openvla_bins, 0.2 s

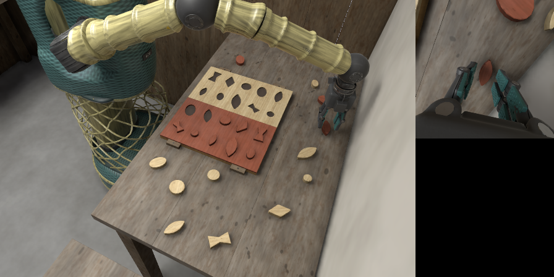R 427 -61 1081, 0 62 78, 98 15 -12, 43. Base. Camera 852, 0 -62 -78

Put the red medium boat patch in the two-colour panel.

129 132 134 128 128 128 98 128 128 128
